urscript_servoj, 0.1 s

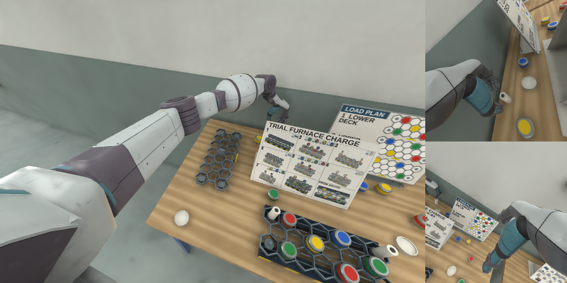R joints 17 107 18 90 105 -76 6, 566 -635 619, 0 0 -100, 100 0 0, 119, tips 21 -14 152, 30 130 154, 6 130 155. L joints 85 10 -72 48 85 -57 -28, 900 -77 136, -2 0 -100, -52 86 1, 44, tips 21 -26 153, 34 -90 155, 9 -90 155. Torso joints 545. Base. Head 20 46. Camera 135 27 675, 65 24 -72, 34 -94 0
servoj([0.2991, 1.8760, 0.3165, 1.5737, 1.8380, -1.3183, 0.0987]) # right
rq_move(0) # right
set_thumb([0.021, -0.014, 0.152]) # right
set_index([0.030, 0.130, 0.154]) # right
set_middle([0.006, 0.130, 0.155]) # right
servoj([1.4837, 0.1773, -1.2566, 0.8418, 1.4781, -0.9868, -0.4940]) # left
rq_move(161) # left
set_thumb([0.021, -0.026, 0.153]) # left
set_index([0.034, -0.090, 0.155]) # left
set_middle([0.009, -0.090, 0.155]) # left
set_torso([0.545])
set_base([0.000, 0.000, 0.0000])
set_head([0.3472, 0.8031])

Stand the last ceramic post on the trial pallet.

servoj([0.3036, 1.8743, 0.3165, 1.5770, 1.8374, -1.3196, 0.1018]) # right
servoj([1.4745, 0.0803, -1.2331, 0.6619, 1.4956, -0.9611, -0.6241]) # left
set_thumb([0.021, -0.025, 0.153]) # left
set_index([0.034, -0.089, 0.155]) # left
